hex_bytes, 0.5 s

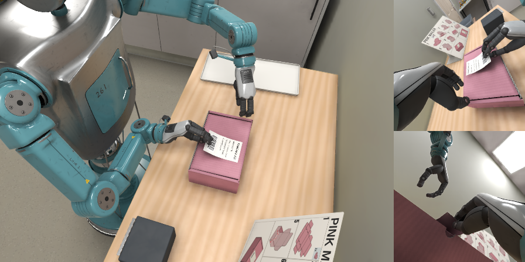R 32 743 500, 89 36 -27, 32 -93 -16, 0, tips 15 41 124, 21 52 125, 5 52 125. L 140 702 598, 2 100 -2, -21 2 98, 30, tips 15 -25 124, 21 -70 125, 4 -69 125. Base. Camera 848, 0 81 58, 100 0 0

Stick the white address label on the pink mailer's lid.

7FA7F77EA80381A7F6FFF800800800800800800800800800A0A3AE8FA81C81EB1DB10800800800800800800800800800800800800
